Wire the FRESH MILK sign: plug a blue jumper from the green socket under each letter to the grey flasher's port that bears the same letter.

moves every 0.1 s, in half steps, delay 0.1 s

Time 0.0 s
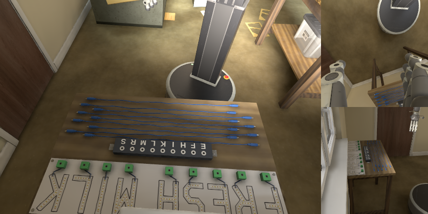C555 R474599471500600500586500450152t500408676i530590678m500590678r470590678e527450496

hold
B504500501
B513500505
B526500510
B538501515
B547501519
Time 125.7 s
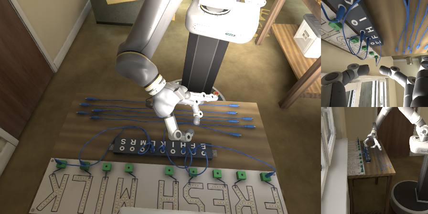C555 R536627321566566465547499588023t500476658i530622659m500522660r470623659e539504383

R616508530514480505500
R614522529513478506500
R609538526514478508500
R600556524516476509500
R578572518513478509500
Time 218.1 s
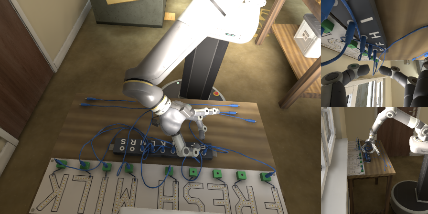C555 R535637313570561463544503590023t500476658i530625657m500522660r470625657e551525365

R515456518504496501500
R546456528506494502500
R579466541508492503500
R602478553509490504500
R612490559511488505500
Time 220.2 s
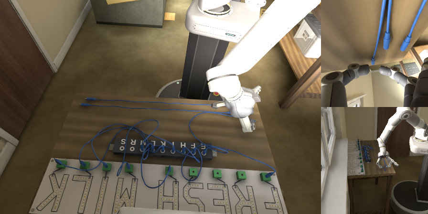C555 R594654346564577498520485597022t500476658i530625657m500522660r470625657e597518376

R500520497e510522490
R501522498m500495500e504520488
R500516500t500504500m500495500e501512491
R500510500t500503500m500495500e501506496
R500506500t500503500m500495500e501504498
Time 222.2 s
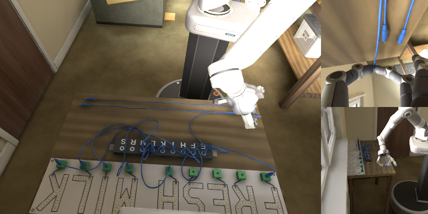C555 R594648346564577498521485597003t500485659i530603672m500511661r470603672e598515379

hold
R500496500
R497470498500498503500i500498501r500498501
R493442493500498507500
R481416479501496520500
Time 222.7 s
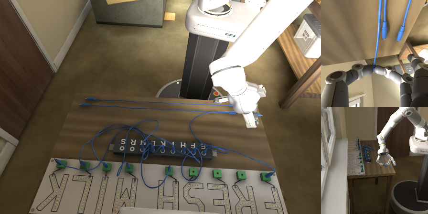C555 R593642345562579499520485597003t500485659i530595676m500511661r470595676e598510384

R466404461503492534500t500514491m500477484
R453414445505488545500t500516489m500474481
R444432434505488552500t500518487m500471477e553502540
R441450427504490557500t500520485m500468474
R441466427504490557500t500522484m500465471
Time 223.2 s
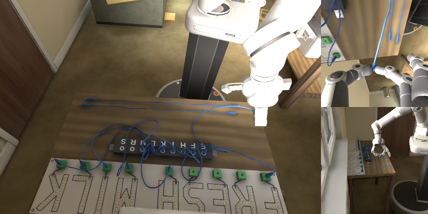C555 R579621330524597506517490598003t500485659i530595676m500511661r470595676e608504398

R443482428502490556500t500523482m500464469
R446496430501490557500
R452506432501490557500
R454514433500492556500
R456524437500492556500
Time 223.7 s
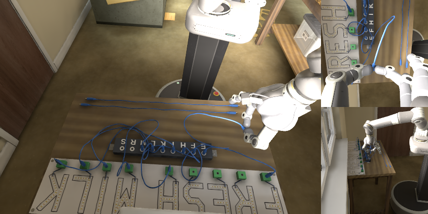C555 R563620311471595509512495599003t500485659i530595676m500511661r470595676e624526391

R461532441499492558500
R469542444497492557500
R472552449498494555500
R475566456499494550500
R480578462497494542500
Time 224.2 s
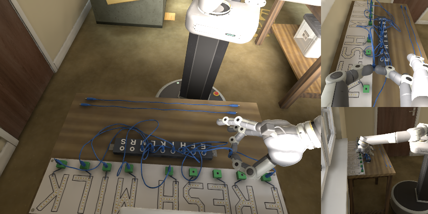C555 R553631297428569506508500600003t500485659i530595676m500511661r470594676e633562384

R488574475499496526500
R495562489t500525482m500463469
R497536498499500502500
R497514500t500523484i500498501m500466473r500498501
Rt500520486i500497501m500469477r500497501
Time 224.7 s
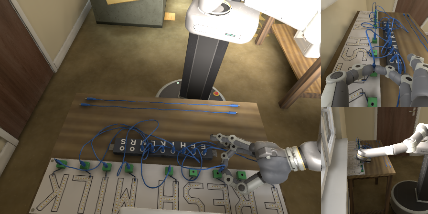C555 R552644293420560505507501600002t500485659i530595676m500511662r470594676e632577382

Rt500517489i500494502m500473482r500494502
Rt500513492i500496502m500478486r500496502
Ri500499500r500499500
Rt500514491i500502499r500502499
R500504500
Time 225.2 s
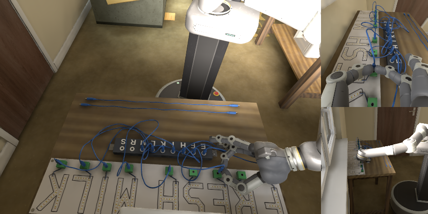C555 R552644293420560504507501600002t500485660i530590678m500510662r470590678e632577382

R502510501502498501500i500503499r500503499
R502514501503498502500
R501512498
R498508499
R499508502
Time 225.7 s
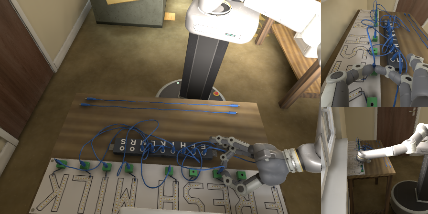C555 R552647293420559505506500600002t500485659i530593677m500510662r470594676e631579382

R500506500
R500506500
Rt500515490i500501500m500477484r500501500
R500506500t500517489m500473481
R500506500t500519487m500470478
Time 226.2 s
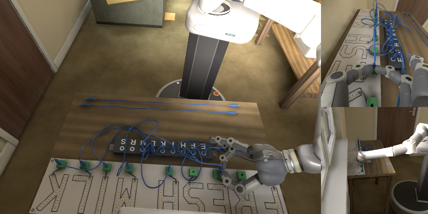C555 R552648293420559504506500600002t500485659i530594677m500511662r470594676e631580382

R500508500t500522485m500467474
Rt500524483m500464471
Rt500525481m500462467
R499508502
Rt500525481
